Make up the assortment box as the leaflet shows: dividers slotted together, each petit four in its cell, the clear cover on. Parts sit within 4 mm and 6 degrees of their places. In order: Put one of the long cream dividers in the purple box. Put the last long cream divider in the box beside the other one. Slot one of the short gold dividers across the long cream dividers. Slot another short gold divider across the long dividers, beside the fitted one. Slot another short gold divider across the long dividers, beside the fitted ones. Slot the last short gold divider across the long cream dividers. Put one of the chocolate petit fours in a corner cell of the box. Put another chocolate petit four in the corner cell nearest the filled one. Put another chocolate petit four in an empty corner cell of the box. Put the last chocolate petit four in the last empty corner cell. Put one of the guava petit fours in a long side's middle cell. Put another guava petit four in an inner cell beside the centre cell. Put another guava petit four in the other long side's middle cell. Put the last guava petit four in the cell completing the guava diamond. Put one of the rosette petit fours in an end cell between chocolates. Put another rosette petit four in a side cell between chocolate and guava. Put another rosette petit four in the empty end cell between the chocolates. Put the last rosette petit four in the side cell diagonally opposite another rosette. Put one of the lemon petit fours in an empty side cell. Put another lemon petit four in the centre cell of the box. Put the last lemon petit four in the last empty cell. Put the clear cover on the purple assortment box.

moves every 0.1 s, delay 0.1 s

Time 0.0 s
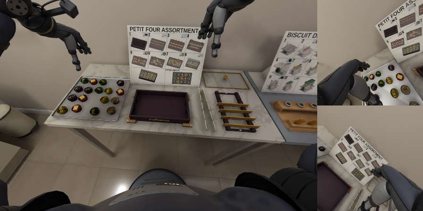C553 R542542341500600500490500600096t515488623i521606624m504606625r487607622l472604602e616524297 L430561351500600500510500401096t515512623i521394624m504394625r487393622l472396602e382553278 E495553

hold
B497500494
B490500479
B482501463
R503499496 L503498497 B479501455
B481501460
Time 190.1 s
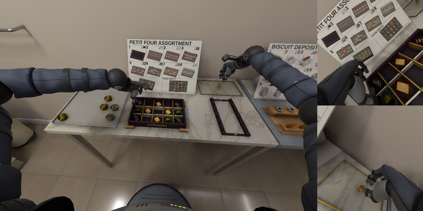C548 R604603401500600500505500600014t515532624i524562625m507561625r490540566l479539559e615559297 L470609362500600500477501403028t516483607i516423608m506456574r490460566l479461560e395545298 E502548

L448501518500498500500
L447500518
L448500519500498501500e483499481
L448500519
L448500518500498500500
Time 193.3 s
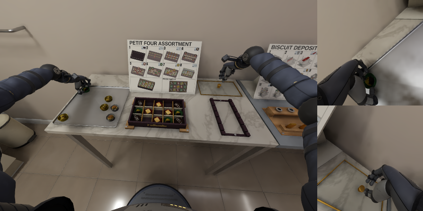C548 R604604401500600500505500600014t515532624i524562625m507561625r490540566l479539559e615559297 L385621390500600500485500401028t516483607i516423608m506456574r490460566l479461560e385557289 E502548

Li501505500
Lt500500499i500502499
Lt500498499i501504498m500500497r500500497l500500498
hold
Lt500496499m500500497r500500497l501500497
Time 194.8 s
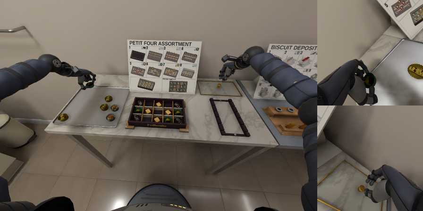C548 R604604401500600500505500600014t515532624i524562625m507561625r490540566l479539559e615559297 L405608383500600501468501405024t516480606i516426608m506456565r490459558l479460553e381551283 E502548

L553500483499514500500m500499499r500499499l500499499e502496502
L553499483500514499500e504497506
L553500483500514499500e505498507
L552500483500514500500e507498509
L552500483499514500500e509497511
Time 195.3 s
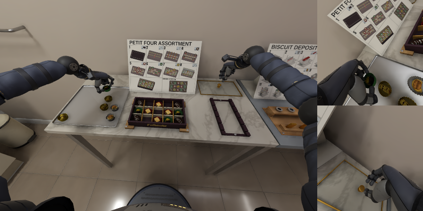C548 R604604401500600500505500600014t515532624i524562625m507561625r490540566l479539559e615559297 L433608375500600501445500417024t516480606i516426608m506455564r490458557l478459552e383550286 E502548

L552500483499514500500e511497513
L553499483500514499500
L553500483500514499500
L553500483500514500500
L552500483500514500500e520497519
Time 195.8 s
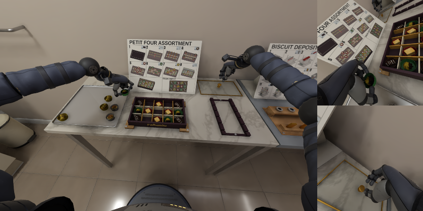C548 R604603401500600500505500600014t515532624i524562625m507561625r490540566l479539559e615559297 L459607367500600500427500432024t516480606i516426608m506455564r490458557l478459552e388548292 E502548

L552500483500514500500
L551501484500513500500
L547504485500512499500
L534509489500509499500
L517514494
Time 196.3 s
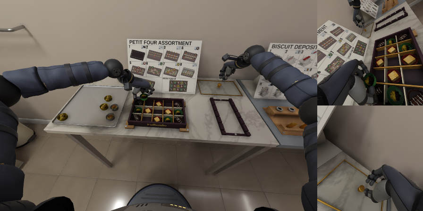C548 R604603401500600500505500600014t515532624i524562625m507561625r490540566l479539559e615559297 L488608358500600501412500453024t516480606i516426608m506455564r490458557l478459552e402549304 E502548

L505513499500501500500e504503503
L500507500e500500500
Le500499500
hold
hold
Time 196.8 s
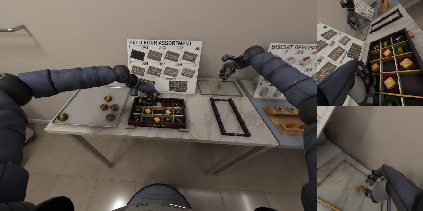C548 R604603401500600500505500600014t515532624i524562625m507561625r490540566l479539559e615559297 L491613358500600500411500455024t516480606i516426608m506455564r490458557l478459552e403550305 E502548

L498505499
L498509499499499499500
L498508499
L499503500500499500500
hold
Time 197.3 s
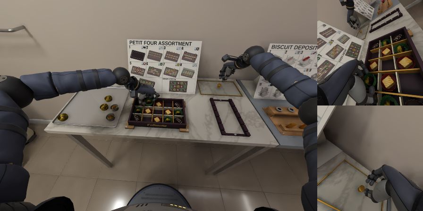C548 R604603401500600500505500600014t515532624i524562625m507561625r490540566l479539559e615559297 L490615357501600500411501454024t516480606i517426608m506455564r490458557l478459552e403552305 E502548

hold
Lt500498500
Lt500499500i500501500
Lt500501500i500499500
Lt499502500i500498500
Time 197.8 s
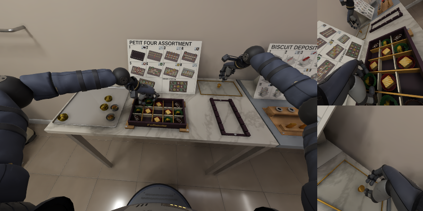C548 R604603401500600500505500600014t515532624i524562625m507561625r490540566l479539559e615559297 L490615357500600500411500454025t516481607i516426608m506455564r490458557l478459552e403552305 E502548

Li500497500
hold
Lt500501500
Lt501500500i499498500
L500499500
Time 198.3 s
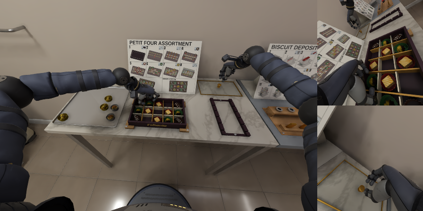C548 R604603401500600500505500600014t515532624i524562625m507561625r490540566l479539559e615559297 L490615357500600500411500454028t515483607i517424608m506455564r490458557l478459552e403552305 E502548

L499492501
L495485502500501500500
L481483504500504500500m500501504r500501502l500501502
L465486506500507500500t500501500m500501507r500501504l500501504
Re500500500 L454493508500509500500m500501507l500501503e479504484
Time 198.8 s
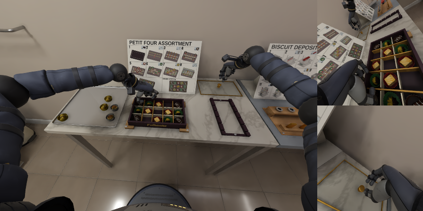C548 R604603401500600500505500600014t515532624i524562625m507561625r490540566l479539559e615559297 L484610358500600500410500457028t516482607i516422607m506456567r490459559l478460553e398551301 E502548

L450499510500510500500m500500505
L449502511500510500500m500500503r500500502l501500502
L450503510499510501500
L450502510500510501500m500500501r500500502
L449501510500509500500r500500502l500500502e492503492
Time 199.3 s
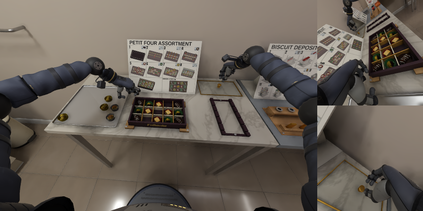C548 R604603401500600500505500600014t515532624i524562625m507561625r490540566l479539559e615559297 L458609363500600500403500474029t516483607i516422607m506456573r490459563l479460557e390556294 E502548

L449501510500509500500r500500502e496502496
L450502510500510501500r500500502e499502498
L455506509500509501500l500501501e503503504
L462510508500508500500r500501501
L477513505500505500500
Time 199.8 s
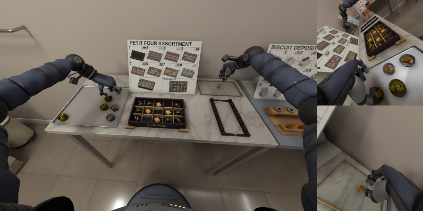C548 R604603401500600500505500600014t515532624i524562625m507561625r490540566l479539559e615559297 L432611368500600500400500491029t516483607i516422607m506456574r490459565l478461559e390558294 E502548

L490514502
L498509500
hold
L501500500
hold
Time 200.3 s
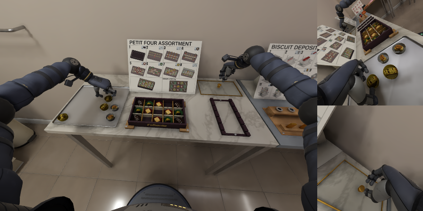C548 R604603401500600500505500600014t515532624i524562625m507561625r490540566l479539559e615559297 L428616369500600500400500494029t516483607i516422607m506456574r490460566l478461560e390559294 E502548

hold
L500504500
L500508500500500501500
L500510500
L500510500
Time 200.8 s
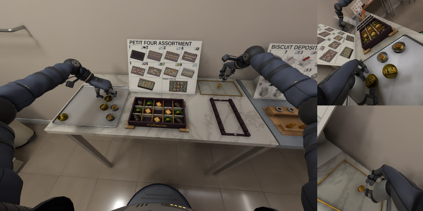C548 R604603401500600500505500600014t515532624i524562625m507561625r490540566l479539559e615559297 L428618369499600500400499494029t516483607i516422607m506456574r490460566l478461560e391561294 E502548

hold
hold
hold
hold
L500500500t500496500i500504500
Lt501495500i501505500
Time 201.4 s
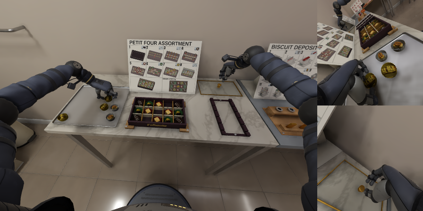C548 R604603401500600500505500600014t515532624i524562625m507561625r490540566l479539559e615559297 L428620369499600500400499494028t516483607i516423608m506456574r490460566l478461560e391561294 E502548

Li501505500
Lt500500499i500501500
Lt499498499i500503499m500500499r500500499l501500499
Lt499497499m500500497r500500497l501499497
Lt500496500i500504499
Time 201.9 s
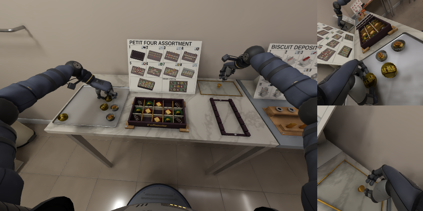C548 R604603401500600500505500600014t515532624i524562625m507561625r490540566l479539559e615559297 L428620369499600500400499494024t516481606i516426607m506456573r490460565l479461558e391561294 E502548

Lt501496499m500500497r500500497l501500497
L500498499m500500497r500500497l500500498
L499490499m500500497r500500497l500500498
L501480499m500500497r500500497l500500498
L513471498500498500500
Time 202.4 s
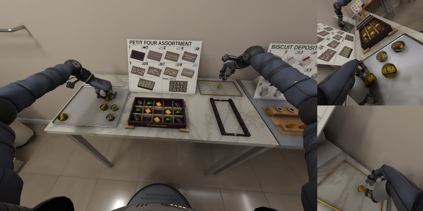C548 R604603401500600500505500600014t515532624i524562625m507561625r490540566l479539559e615559297 L428616368499600500400499493024t516480606i516426608m506456568r490460560l479460554e390560294 E502548

L527469496500496500500i501504499m500500497r500499498l500499498e497485498
L541479494500495500500e499487499
L551493492500494500500e503492504
L556500491500493499500m500499499r499499499l500499499
L556500491500493499500
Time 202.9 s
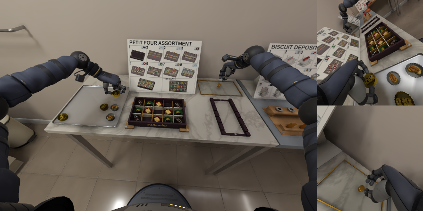C548 R604603401500600500505500600014t515532624i524562625m507561625r490540566l479539559e615559297 L450607366499600500401499484024t516480606i517426608m506456565r490459558l478459552e391554295 E502548

L556499491500493499500
L556499491500493500500e515493512
L556499491500493500500e518492515
L556500491500492499500e521491516
L556500491500492499500e526490518
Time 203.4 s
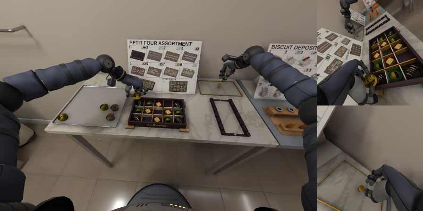C548 R604604401500600500505500600014t515532624i524562625m507561625r490540566l479539559e615559297 L480608361500600500404500471024t516480606i517426608m506455564r490459557l478459552e400552303 E502548

L556499491501493500500
L556499491501493500500
L555500491500493499500
L552503491500493499500e536491516
L545505493500494500500e534491513
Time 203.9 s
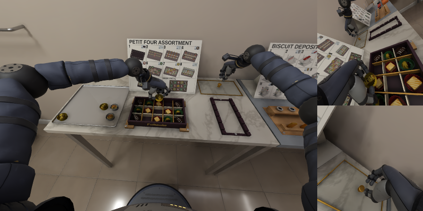C548 R604603401500600500505500600014t515532624i524562625m507561625r490540566l479539559e615559297 L509608357500600500409500459024t516480606i517426608m506455564r490459557l478459552e417546312 E502548

L528511495500496500500e523496508
L511515498
L502511500
hold
hold
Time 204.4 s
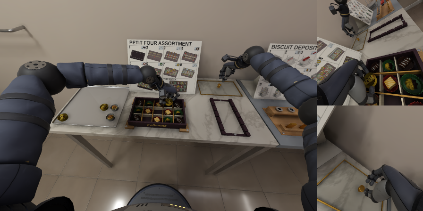C548 R604603401500600500505500600014t515532624i524562625m507561625r490540566l479539559e615559297 L517613356500600500410500455024t516480606i517426608m506455564r490459557l478459552e424547315 E502548

hold
L499501499501498500500
L498503499501497499500
L498505499
L498507500500499500500
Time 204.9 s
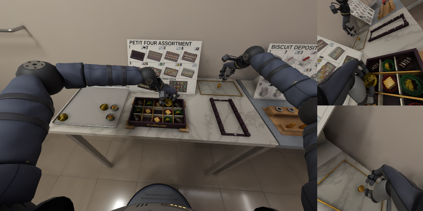C548 R604603401500600500505500600014t515532624i524562625m507561625r490540566l479539559e615559297 L517614356501600501412501453024t516480606i517426608m506455564r490459557l478459552e423547315 E502548

L499505500
L500502500
hold
hold
Lt500498500i500502499
Lt500501500i500501500
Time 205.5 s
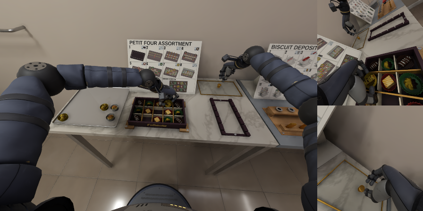C548 R604603401500600500505500600014t515532624i524562625m507561625r490540566l479539559e615559297 L516615356501600501412501453024t516480606i517426607m506455564r490459557l478459552e423548315 E502548

Lt498501500i500498500
Lt498502500i500497500
hold
hold
L499496500t502500500
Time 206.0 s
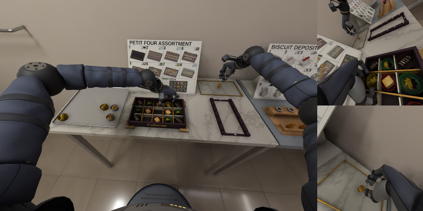C548 R604603401500600500505500600014t515532624i524562625m507561625r490540566l479539559e615559297 L516615356501600501412501453028t515482607i517424607m506455564r490459557l478459552e423548315 E502548

L498487500
L488483500t501500500m500501503r500500502l500500502
L470485499t500501500m500501505r500502503l501502503
L455490499500501500500i499500500m500500506r500501506l500501503e463496484
L448496498m500500506e459499480
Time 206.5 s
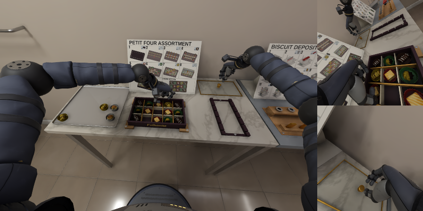C548 R604603401500600500505500600014t515532624i524562625m507561625r490540566l479539559e615559297 L505609356500600501412501453028t516483607i517423607m506456569r490460561l478460555e413545310 E502548

L446500498m500500505r500500504l501502503e460504478
L446501498499501500500l501502503e462506476
L447501498r500500502
L447501499500501500500l500500502
L447501498500502501500
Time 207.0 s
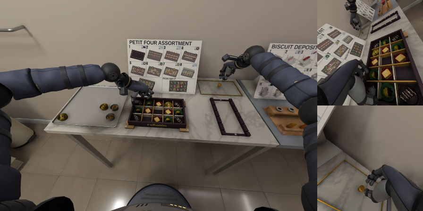C548 R604603401500600500505500600014t515532624i524562625m507561625r490540566l479539559e615559297 L477609354501600501411501454028t516483607i516423607m506456574r490460566l479462558e392548296 E502548

L446502498l500499501e473505472
L447502499e476504473
L447501499499501500500e479506474
L447501499e481505474
L446502498500501500500e482506473
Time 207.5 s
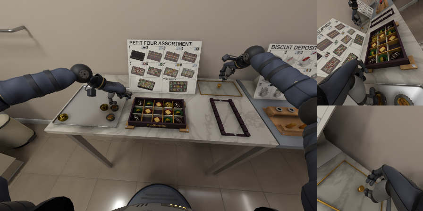C548 R604603401500600500505500600014t515532624i524562625m507561625r490540566l479539559e615559297 L448610353500600500410501456028t516483607i516423607m506456574r490460566l478461559e380551281 E502548

L449502499500501501500e486504477
L454507498499501501500e490504482
L466511499
L482514500500501500500
L494512501
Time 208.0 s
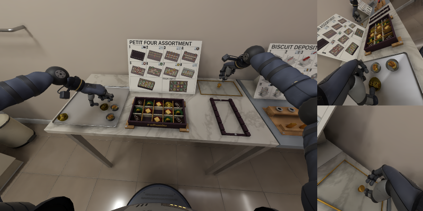C548 R604603401500600500505500600014t515532624i524562625m507561625r490540566l479539559e615559297 L428614352500600500409500458028t516483607i516423607m506456574r490460566l478461559e375554273 E502548

L499506500
hold
hold
hold
L501505499
L501509499
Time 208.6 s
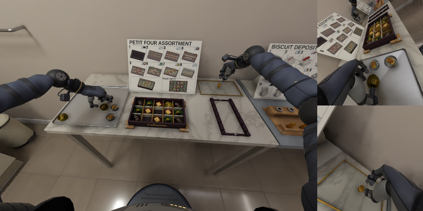C548 R604603401500600500505500600014t515532624i524562625m507561625r490540566l479539559e615559297 L428616352500600500409500458028t516483607i516423607m506456574r490460566l478461559e375554273 E502548

L501510499
L500508500
L500506500
hold
hold
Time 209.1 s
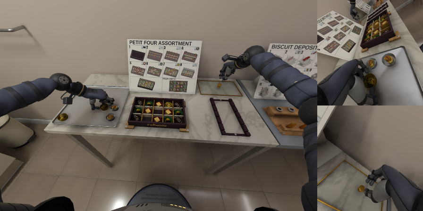C548 R604603401500600500505500600014t515532624i524562625m507561625r490540566l479539559e615559297 L428620352500600500409500458028t516483607i516423607m506456574r490460566l478461559e375556273 E502548

hold
Lt500495500i500505501
hold
Lt501495500i501505500
Lt500499500i500502499
Lt500497499i501504498m500500497r500500498l501500498
Lr500500497
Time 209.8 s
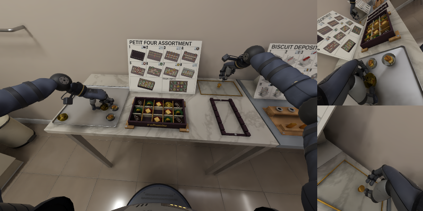C548 R604603401500600500505500600014t515532624i524562625m507561625r490540566l479539559e615559297 L428620352500600500409500458025t516481607i516426608m506456574r490460566l478461559e375556273 E502548

Lt501496499m500500497r500500497l501500497
L500499499m500500497r500500497
L500494499t500496499i500504499m500500497r500500497l501500498
L500485499m500500497r500500497l500500498
L506475499500498501500
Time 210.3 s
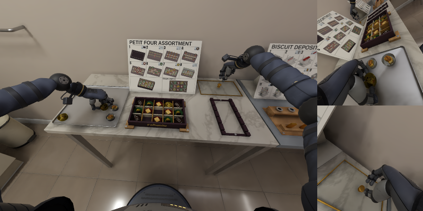C548 R604603401500600500505500600014t515532624i524562625m507561625r490540566l479539559e615559297 L428619352500600500409500458024t517481607i517427607m506456569r490460561l479461556e375555273 E502548

L518468498499494501500m500500497r500499498l500499498
L532473496500490500500e502488503
L546486494500486500500e504487507
L554497493500484500500m500499499r500499499l500499499
L556500494500483499500
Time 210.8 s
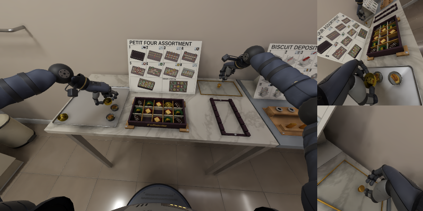C548 R604603401500600500505500600014t515532624i524562625m507561625r490540566l479539559e615559297 L443607350499600500417499444024t516480607i516427607m506456565r490459559l479460553e377549276 E502548

L556500494500482499500
L555500493500482499500r500499499
L556499493500482499500
L556499493500482500500
L556500494500482500500e540495540
